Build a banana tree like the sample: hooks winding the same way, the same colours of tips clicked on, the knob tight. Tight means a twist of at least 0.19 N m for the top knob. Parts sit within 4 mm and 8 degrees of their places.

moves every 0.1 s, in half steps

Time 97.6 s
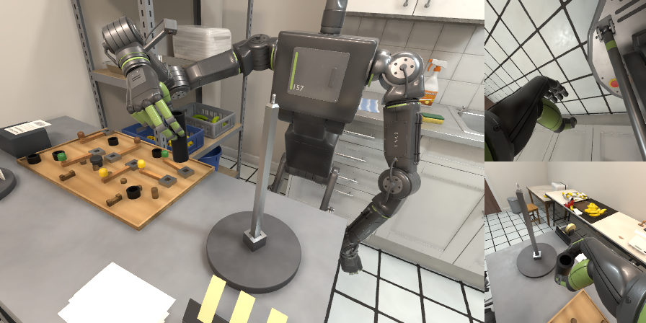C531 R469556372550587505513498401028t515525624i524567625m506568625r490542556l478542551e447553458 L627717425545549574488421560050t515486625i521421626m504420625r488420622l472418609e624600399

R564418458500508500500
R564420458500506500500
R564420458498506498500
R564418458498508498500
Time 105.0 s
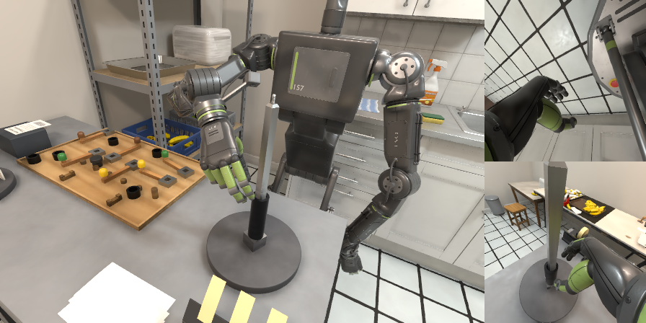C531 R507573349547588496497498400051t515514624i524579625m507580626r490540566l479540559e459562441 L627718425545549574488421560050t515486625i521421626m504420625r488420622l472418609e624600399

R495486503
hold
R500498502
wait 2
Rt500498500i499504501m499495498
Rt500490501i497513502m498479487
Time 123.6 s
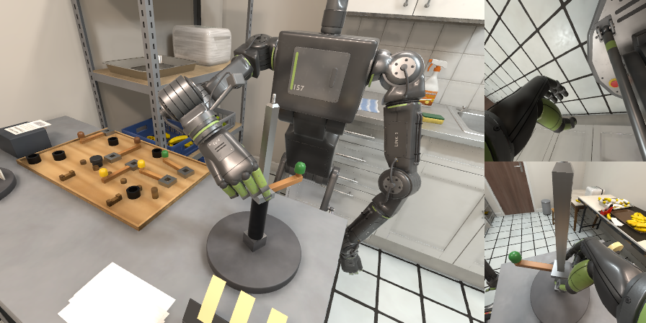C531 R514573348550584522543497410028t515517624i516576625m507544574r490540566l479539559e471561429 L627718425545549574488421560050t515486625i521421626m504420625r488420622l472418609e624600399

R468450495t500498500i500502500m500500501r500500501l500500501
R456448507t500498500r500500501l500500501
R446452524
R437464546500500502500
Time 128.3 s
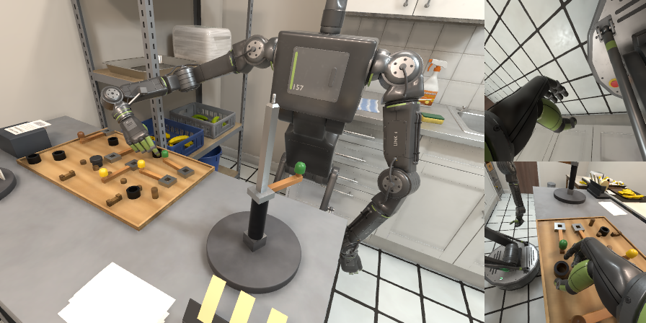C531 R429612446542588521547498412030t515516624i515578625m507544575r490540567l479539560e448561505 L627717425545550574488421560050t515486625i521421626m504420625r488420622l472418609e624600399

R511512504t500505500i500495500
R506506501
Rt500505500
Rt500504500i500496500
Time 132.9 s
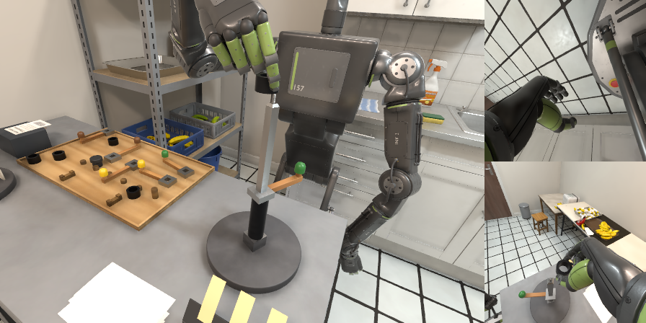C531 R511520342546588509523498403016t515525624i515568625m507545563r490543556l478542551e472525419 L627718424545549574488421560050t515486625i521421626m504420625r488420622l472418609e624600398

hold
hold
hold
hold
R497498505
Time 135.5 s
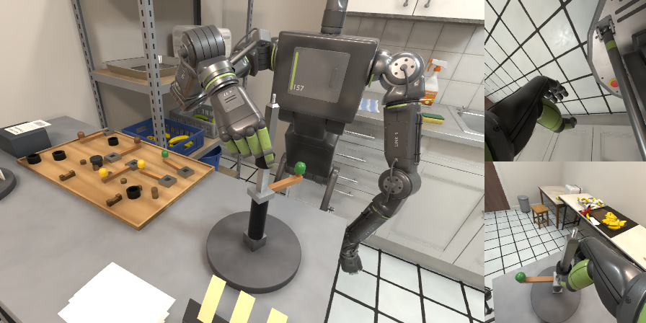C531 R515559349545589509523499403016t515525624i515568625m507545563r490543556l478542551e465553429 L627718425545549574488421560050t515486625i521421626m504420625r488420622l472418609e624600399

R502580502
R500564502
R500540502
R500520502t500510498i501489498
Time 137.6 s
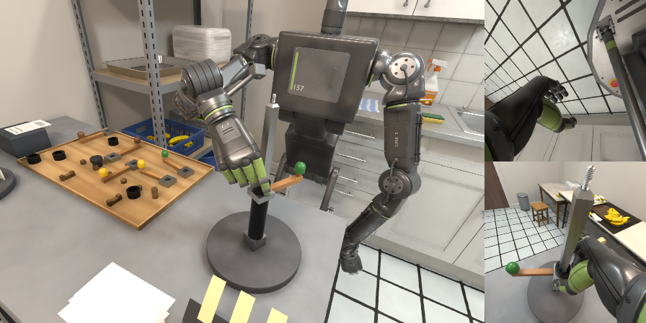C531 R514569348545589509523499403033t515513624i515580625m506543574r490540566l479539559e466560433 L627718425545549574488421560050t515486625i521421626m504420625r488420622l472418609e624600399

R471448500500502500500
R460444514500504500500
R453450531500506500500
R446464552500510500500
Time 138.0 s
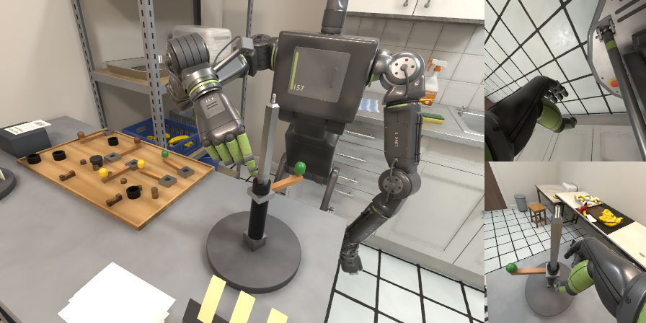C531 R506559351545589508520499402035t515512624i515581625m506543575r490540566l479539559e461554435 L627718424545549575488421560050t515486625i521421626m504420625r488420622l472418609e624600399

R440476571500514500500
R437490587500518500500
R436496593500518500500
R437500595500518500500
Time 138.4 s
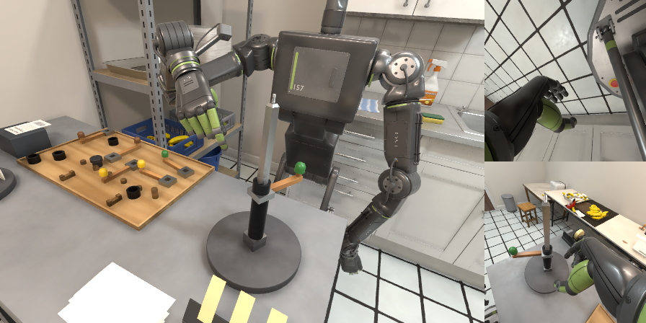C531 R494556365545589503509498400035t515512624i515581625m506543575r490540566l479539559e450556452 L627718425545549574488421560050t515486625i521421626m504420625r488420622l472418609e624600399

R440504594502518500500
R443516590502518502500
R444530584500518502500
R447546579500518500500
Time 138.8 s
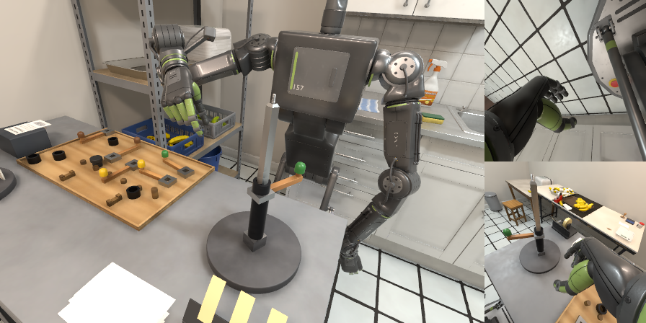C531 R479560387544590495493498400035t515512624i515581625m506543575r490540566l479539559e444557477 L627717425545549574488421560050t515486625i521421626m504420625r488420622l472418609e624600399

R452560576502518500500
R454568574502518500500e502464631
R453570572500520500500
R455568568500518502500
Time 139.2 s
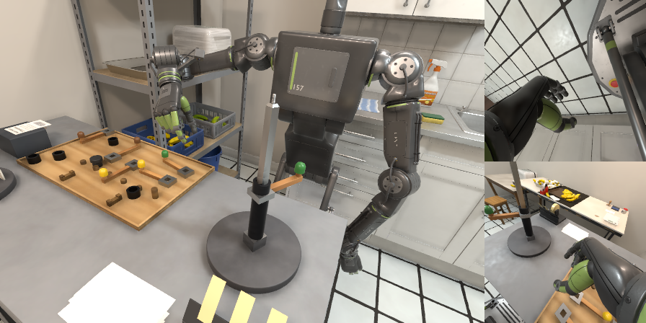C531 R468574403544589489479498402035t515512624i515581625m506543575r490540566l479539559e444549506 L627717425545549574488421560050t515486625i521421626m504420625r488420622l472418609e624600399

R460566567500516502500
R462568564500516500500e510334551
R461572561502518500500e511360517
R462568555500518502500
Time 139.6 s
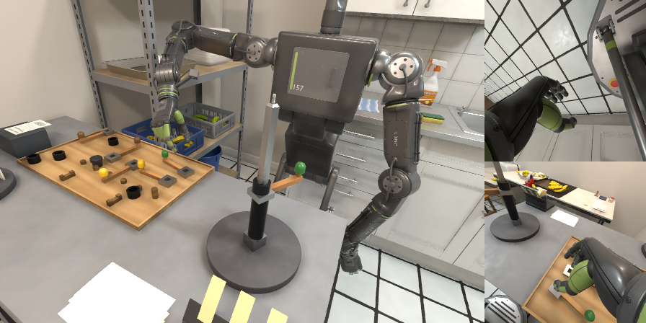C531 R459590416542590484466499406035t515512624i515581625m506543575r490540566l479539559e446519517 L627717425545550574488421560050t515486625i521421626m504420625r488420622l472418609e624600398

R470562545500516502500
R482548529500512502500
R491532514
R499516506500504500500
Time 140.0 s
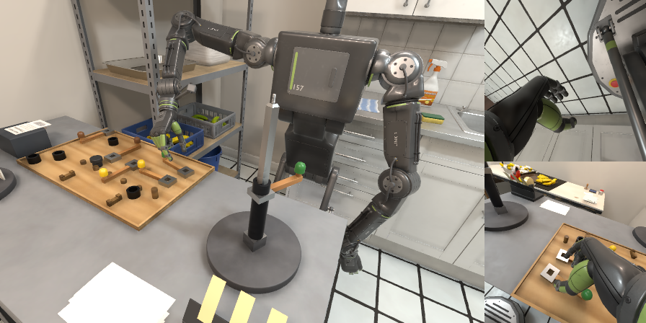C531 R454600423539590480458498409035t515512624i515581625m506543575r490540566l479539559e447516517 L627717425545550574488421560050t515486625i521421626m504420625r488420622l472418609e624600398

hold
hold
hold
hold
hold
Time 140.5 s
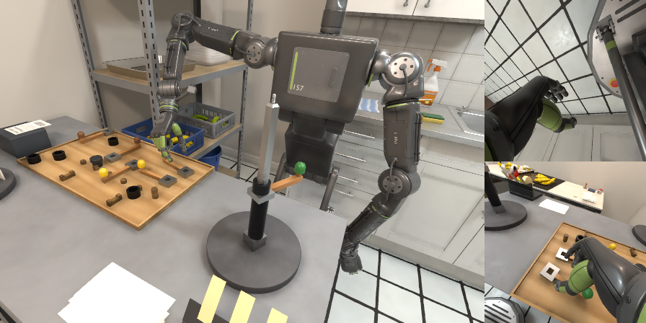C531 R454602423539590479457498410035t515512624i515581625m506543575r490540566l479539559e447516517 L627717425545550574488421560050t515486625i521421626m504420625r488420622l472418609e624600399

R502498498
R503498496
R505498497
hold
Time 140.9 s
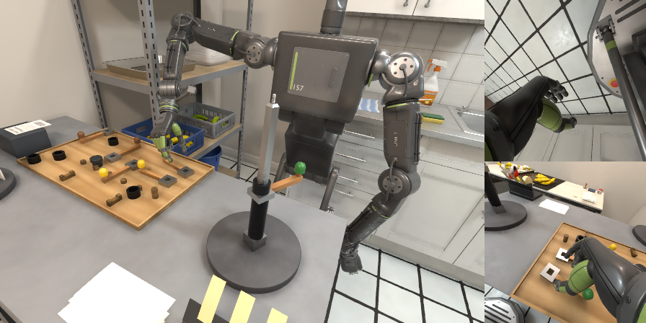C531 R454602423539590479457498410035t515512624i515581625m506543575r490540566l479539559e447516517 L627717425545550574488421560050t515486625i521421626m504420625r488420622l472418609e624600399

hold
R504506499
R509516498
R517528497
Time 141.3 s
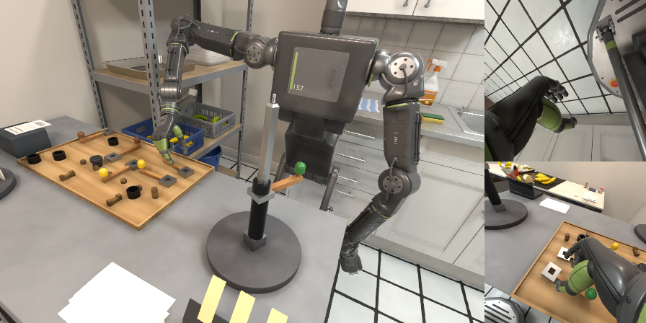C531 R456604423539590479457498410035t515512624i515581625m506543575r490540566l479539559e446519517 L627717425545550574488421560050t515486625i521421626m504420625r488420622l472418609e624600399

R521538496
R522540494
R518536493
R513524495
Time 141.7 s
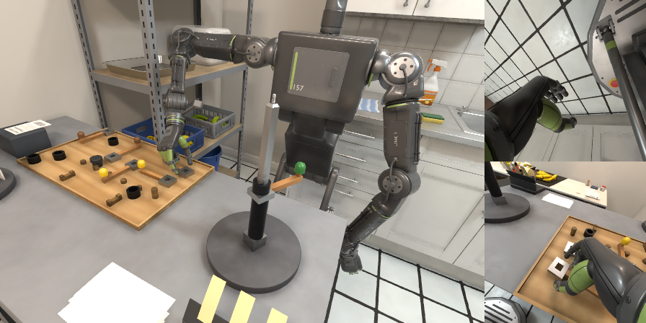C531 R460613421539590479457498410035t515512624i515581625m506543575r490540566l479539559e446530518 L627717425545550574488421560050t515486625i521421626m504420625r488420622l472418609e624600399

R509514498t500506500i500495500
R504506499
Ri500495500
Rt500504500i500496500
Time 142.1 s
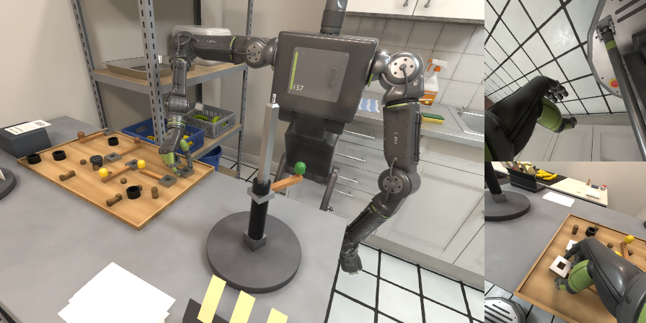C531 R460614421539590479457498410028t515517624i515577625m506543575r490540566l479539559e446532518 L627717425545550574488421560050t515486625i521421626m504420625r488420622l472418609e624600398

Ri500496500
Rt500503500i500499500
R502498500t500503500i500501500
Rt500500501i500499500
Rt500507499i501491499m500500498r500500499l500500499
Rt501515497i502482497m500500497r500500497l501500497
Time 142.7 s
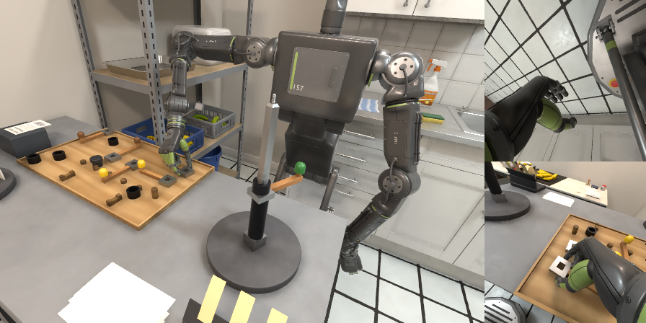C531 R460614421539590479457498410023t515521625i515574625m506543574r490540565l478539559e446532518 L627717425545550574488421560050t515486625i521421626m504420625r488420622l472418609e624600399

Rt501518496i502482496m500500497
Rt501509498i501491498m500500497r500500497l501501497
R502492498t500508499i500493499m500500497r500500497l501500498
R502484498m500500497l500500498
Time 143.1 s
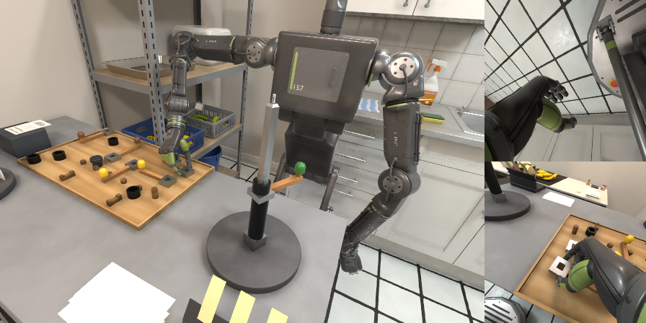C531 R460614421539590480457498410022t515521624i515573625m507543570r490540562l479540556e446532518 L627717425545550574488421560050t515486625i521421626m504420625r488420622l472418609e624600399

R502464498m500500497r500500497l500500498
R505448495t501511498i501489498m500500497l500500498
R510430482502502502500t502512498i502488498m500500497r500501497l500501498
R517422469502504500500t502514497i502486497m500500497l500501498
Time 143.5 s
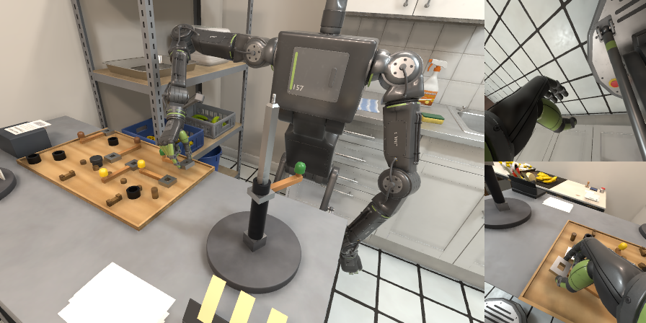C531 R460606420539590480457498410021t515521625i514573625m507544567r490540559l479540553e446525518 L627717425545550574488421560050t515486625i521421626m504420625r488420622l472418609e624600398

R524420454500504500500t502516496i502484496
R531422439500506500500t502518496i502482496m500501498r499501499l500501499
R535424430500508500500t502520495i503480495l500501499
R536426426498508500500t502522494i503478494m500501499r500501499
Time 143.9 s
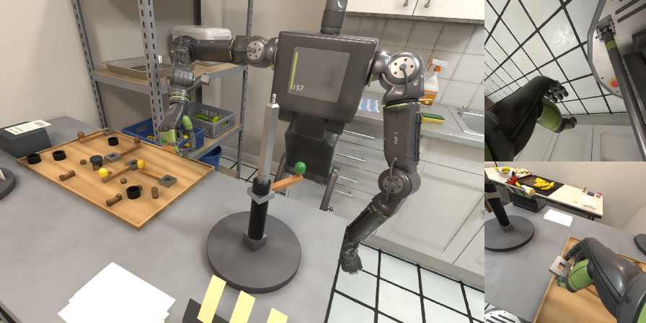C531 R466589409538590479453499412021t515522624i515572625m507544564r490541557l478541552e445539514 L627717425545550574488421560050t515486625i521421626m504420625r488420622l472418609e624600399

R536428424500508500500r500502499
R540428425500508500500
R540428425500508500500t502522494
R540426425500508500500
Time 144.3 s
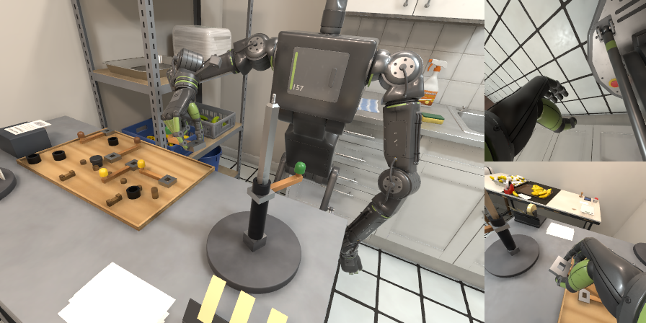C531 R474572391536590476448498415021t515522624i514572625m507545563r490543556l478542551e445560490 L627717425545549574488421560050t515486625i521421626m504420625r488420622l472418609e624600398

R540426425500506500500
R540426426500506500500
R538426426500508502500
R539426428500508502500
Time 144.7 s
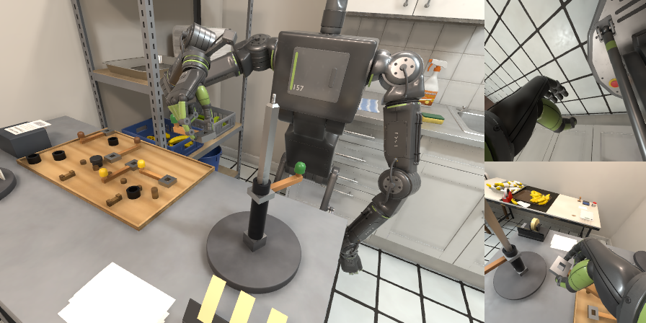C531 R482557374535590474443498418021t515522624i514572625m507545563r490543556l478542551e448558461 L627717424545549574488421560050t515486625i521421626m504420625r488420622l472418609e624600398

R540426426498508500500
R538426426498508500500
R537426428500506500500
R537426428500506500500
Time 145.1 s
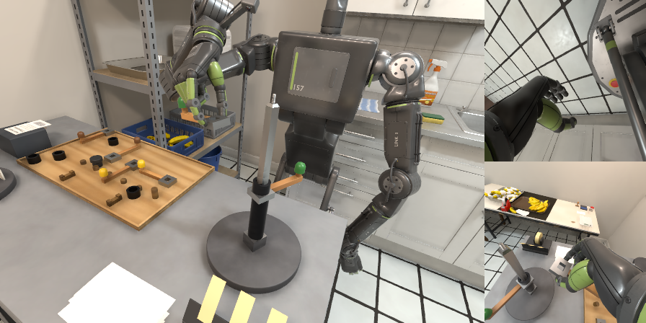C531 R491541357533590473439499421021t515522624i514572625m507545563r490543556l478542551e455548438 L627718425545549574488421560050t515486625i521421626m504420625r488420622l472418609e624600398

R537428428498508500500
R537428430498508502500
R533434437498506502500
R529444447498506500500e539434461
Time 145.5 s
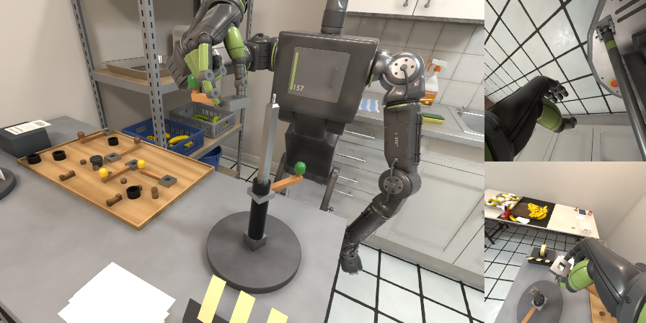C531 R498526342531590471435498424021t515522624i514572625m507545563r490543556l478542551e467534423 L627718424545549574488421560050t515486625i521421626m504420625r488420622l472418609e624600399

R520460461e522442482
R511472478e509456494
R502486492498502500500e502474498
hold
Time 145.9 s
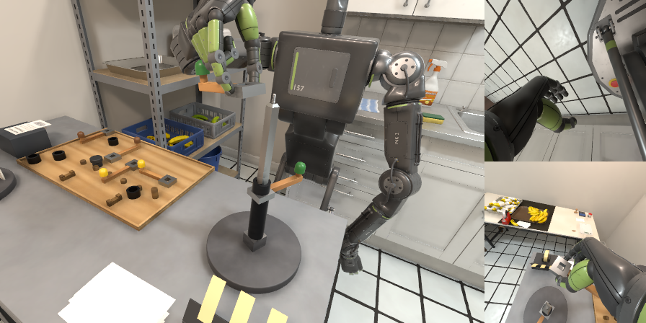C531 R502520335531590470433498425021t515522624i514572625m507545563r490543556l478542551e470524421 L627718424545550574488421560050t515486625i521421626m504420625r488420622l472418609e624600399

hold
hold
hold
R501496504500500500500
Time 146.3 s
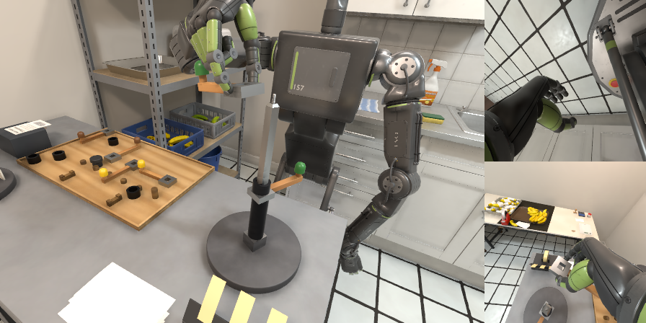C531 R501521335531590470433498426021t515522624i514572625m507545563r490543556l478542551e469524421 L627718425545549575488421560050t515486625i521421626m504420625r488420622l472418609e624600399

B496500500
B484499500
B472499501
B468499501
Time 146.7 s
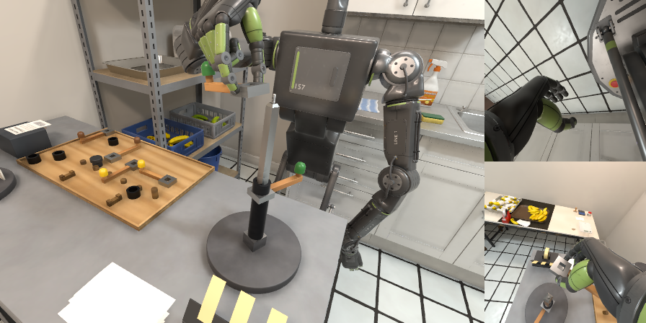C531 R505521342531590470433498426021t515522624i514572625m507545563r490543556l478542551e472524426 L631718431545549575488421560050t515486625i521421626m504420625r488420622l472418609e626600404

R505490515 B476499500
hold
hold
hold
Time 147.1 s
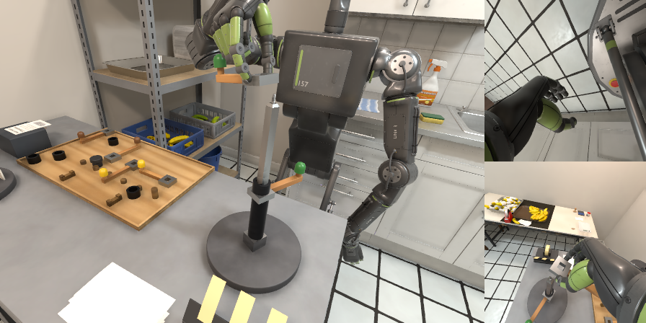C531 R508520348531590469433497426021t515522624i514572625m507545563r490543556l478542551e475524432 L633717437545550574488421560050t515486625i521421626m504420625r488420622l472418609e629600410

hold
hold
hold
hold
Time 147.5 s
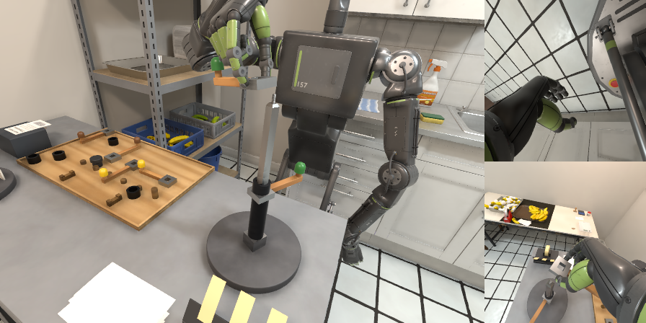C531 R507520347531590469433498426021t515522624i514572625m507545563r490543556l478542551e475524432 L633718436545550574488421560050t515486625i521421626m504420625r488420622l472418609e629600410

Rt501522494i504478494
hold
hold
R507496506503502505500 L500498502
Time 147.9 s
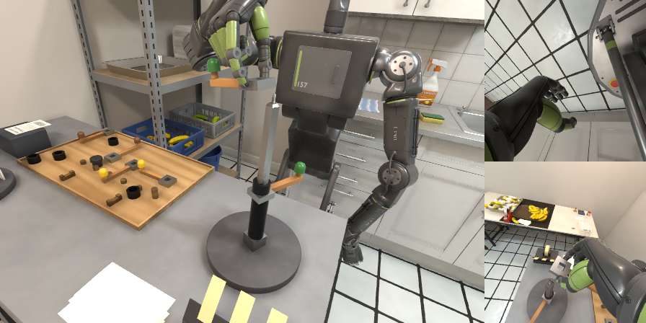C531 R506521346531590470433498426021t514522624i516572625m507545563r490543556l478542551e475524432 L633718435545549575488421560050t515486625i521421626m504420625r488420622l472418609e629600410

R516496511506504509500e509476496
R528498514511506515500e518458491
R534502513517506518500e527450489
R532504511513506515500e527458489
